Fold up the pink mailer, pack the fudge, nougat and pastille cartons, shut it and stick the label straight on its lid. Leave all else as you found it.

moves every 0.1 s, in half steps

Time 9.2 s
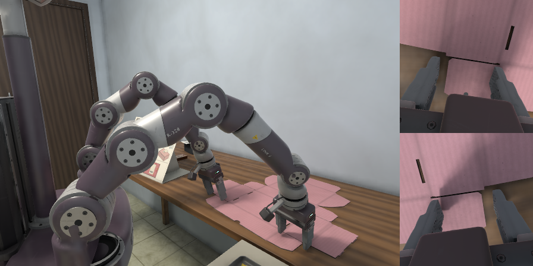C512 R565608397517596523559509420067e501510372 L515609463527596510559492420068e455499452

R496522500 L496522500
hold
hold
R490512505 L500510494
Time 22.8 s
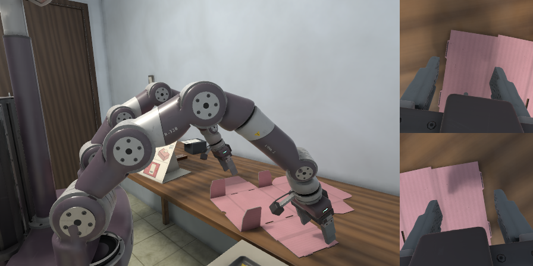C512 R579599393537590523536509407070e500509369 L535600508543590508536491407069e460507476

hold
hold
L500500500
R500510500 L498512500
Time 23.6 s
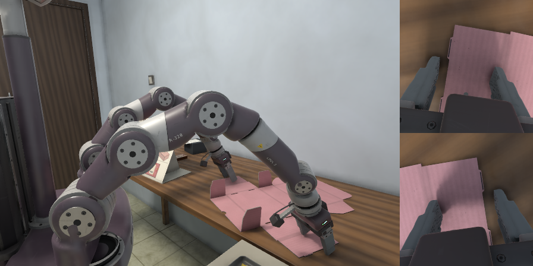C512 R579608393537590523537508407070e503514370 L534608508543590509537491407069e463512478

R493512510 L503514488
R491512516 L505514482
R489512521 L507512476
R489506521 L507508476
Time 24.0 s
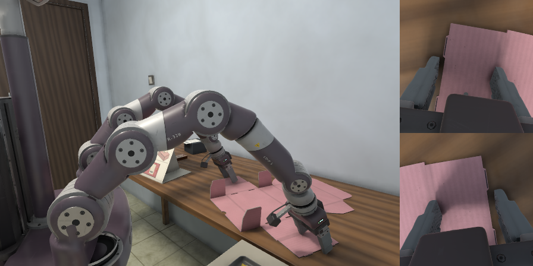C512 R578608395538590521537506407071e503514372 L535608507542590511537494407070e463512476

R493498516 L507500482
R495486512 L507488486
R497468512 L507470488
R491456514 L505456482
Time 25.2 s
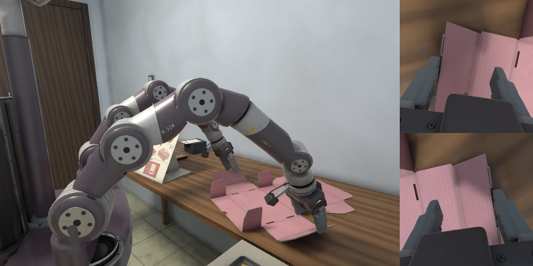C512 R577596398534589529536516408066e499508371 L536597503545589502536484408068e460506474

R514520463516500507500 L484520537484500493500
R508516468512500505500 L484516529490500495500
R503506482 L489506515
hold
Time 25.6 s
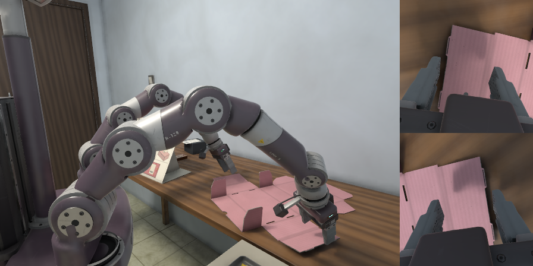C512 R579599393532588535536523409066e502511366 L534600508547588497535478409066e459509480

L498498500
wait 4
L498498500498500500500
R496498500 L496498500
hold
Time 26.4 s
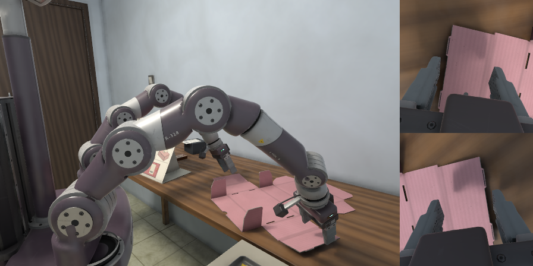C512 R579599393532588535536523409066e502511366 L534600508547588496536477409066e459509480

hold
L498498498
hold
R500502498502500500492 L498502500500500500491
R504518492508500502500 L500520506492500496500
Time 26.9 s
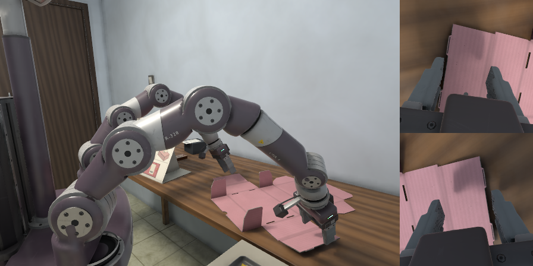C512 R579600393532588536536524410058e502511366 L534600508547588496535477410057e459509480

R509536488516500507482 L501538510482498493488
R506536496520498507500 L502536502480498491500
R500520506518500507500 L504518494482500491500
R491496512512500505500 L503494484
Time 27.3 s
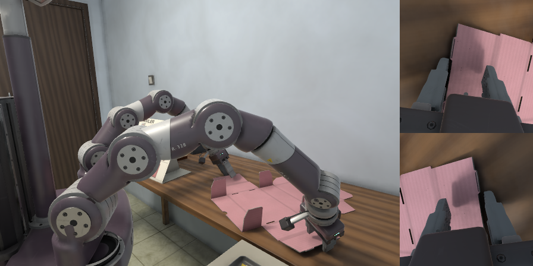C512 R580606393527585546534536413046e507518363 L535606508552584485534463414046e460515485

R489480517 L505478480
R491464522 L507462478
R487458527498500500491 L507460472500500502491
R484468531492500496500 L510470468508500504500
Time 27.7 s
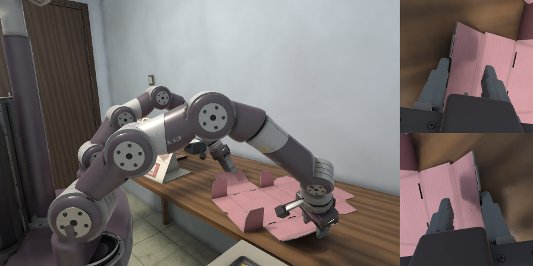C512 R578598397527585546534536413039e504514364 L536599504551585486535464413038e459511482

R486484531482500493491 L512486467518500509485
R486494529472500491500 L512494467525502511500
R484500529469500488495 L512498469531502512495
R484504531469498488500 L510500470533500514500
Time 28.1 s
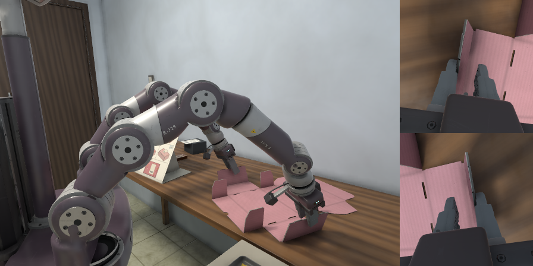C512 R576596403535589528536515408025e499509372 L538597498544590503536485408026e461507474

R484506531467498488500 L512504469531500514500
R484512535467500488500 L514510463531500514500
R482516543469500488511 L518516457531500512511
R479524549476498491500 L520524455526500509500
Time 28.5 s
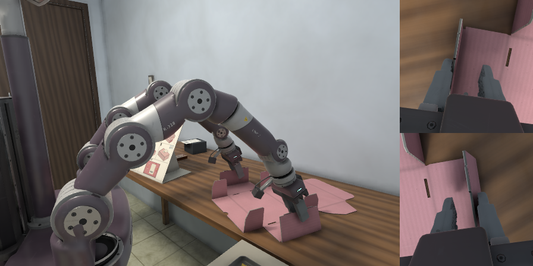C512 R573598410542590507537490408037e496508382 L542598490536590524537510408037e465506463

R481524549486498491514 L518534455516500505507
R484536543500500498500 L516546461498500498500
R486540531512500505500 L512542469486500493500
R491526516512500505500 L505528482
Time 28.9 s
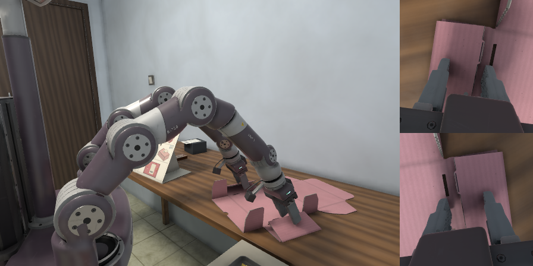C512 R570605418542590508537491408045e496512388 L545606483536590523537509408044e469511459

R496506502504500502495 L500508496496500498496
R501482488488500495500 L493480512512500505500
R509466472475500489481 L487464527526500509482
R516464455467500486500 L482462545533500512500
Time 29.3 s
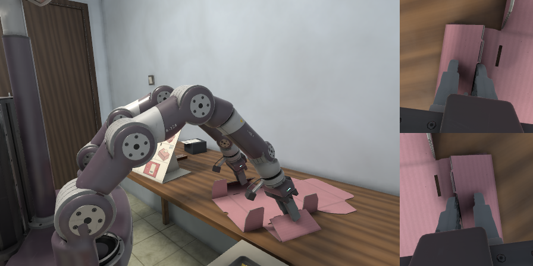C512 R571601414546589498536479409022e495511388 L543602487532589533536521409022e469510458

R519470447467500486478 L475474553533500514478
R512482461478500491500 L480482537522500509500
R497500480 L485494513
R495508488 L490498505502500500500
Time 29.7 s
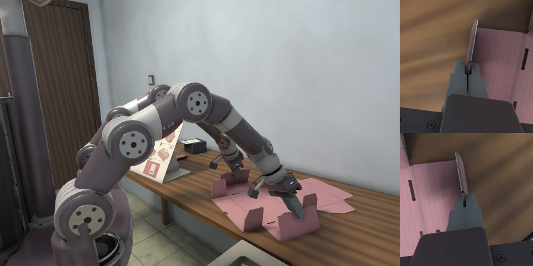C512 R573597408551585487535466413002e493510388 L540599493528586544535533412006e468510458

R495504490 L494494500
R494484498 L498474494
R494460508 L503450488
R489444521 L507442478
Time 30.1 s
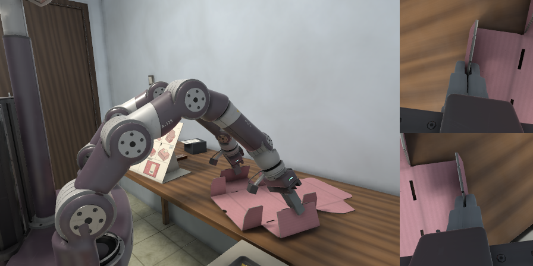C512 R572592409551585487535466413002e492507388 L540593492528585545535534413006e466507457

R484444531 L512444469
R482454543 L516454457
R482464547502498500530 L518464453498500498526
R486476533 L512478467
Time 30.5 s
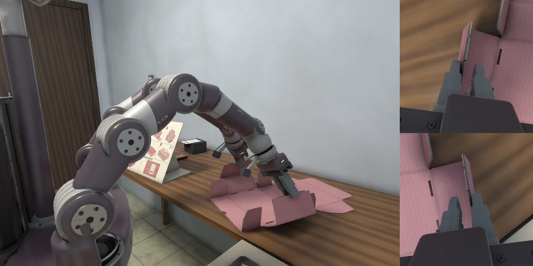C512 R569583417551585486535464413032e487504391 L543584483528585546535535413032e465504452

R493486514506500502524 L503486488494500500523
R492480500518500507500 L494478496482502495500
R486468491529500512509 L486470495471500488509
R483462489535500514500 L480464495465500484500
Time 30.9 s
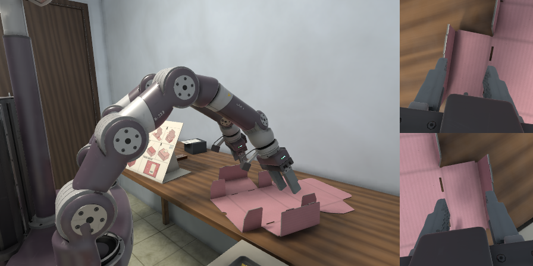C512 R567578416545589501536483408050e485499384 L541579483534589530537517408050e459499455

R484464491533500514500 L482466495467500486500
R492476496522500509500 L490478497478500491500
hold
L500498500
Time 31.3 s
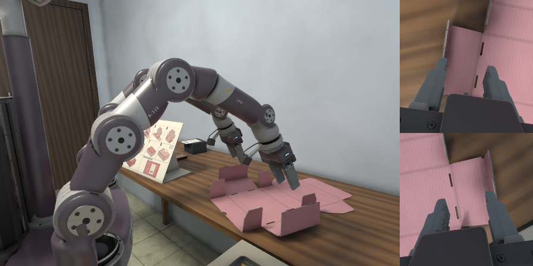C512 R566575416542590510537493407050e484497381 L540576482537590521537507407050e456496457

hold
R494500506500500500518 L490498495500500502487
R480508539502500504500 L459508478498500504500
R464516574502500508530 L426520460494500506487
